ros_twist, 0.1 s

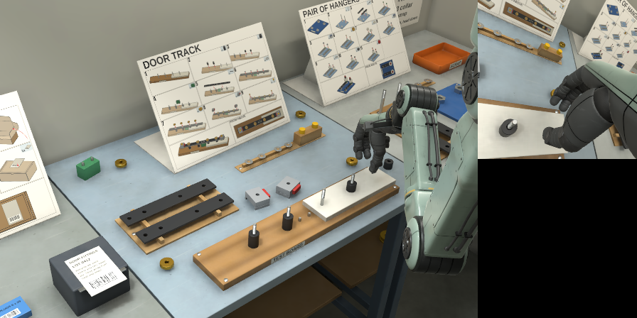R 575 -251 939, 0 1 -100, 96 -27 -1, 40, tips 19 26 148, 31 86 150, 8 85 149, -13 48 80. Base. Camera -361 664 1812, 71 -41 -57, -48 -88 4

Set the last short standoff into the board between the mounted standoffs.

twist: {linear: {x: 0.091, y: -0.254, z: -0.072}, angular: {x: 0.00, y: 0.01, z: -0.19}}
gripper: {position: 0.040}
thumb: {thumb_x: 0.000, thumb_y: 0.000, thumb_z: 0.000}
index: {index_x: 0.000, index_y: 0.000, index_z: 0.000}
middle: {middle_x: 0.000, middle_y: 0.000, middle_z: 0.000}
ring: {ring_x: 0.000, ring_y: 0.000, ring_z: 0.000}
cmd_vel: {linear: {x: 0.000, y: 0.000}, angular: {z: 0.00}}
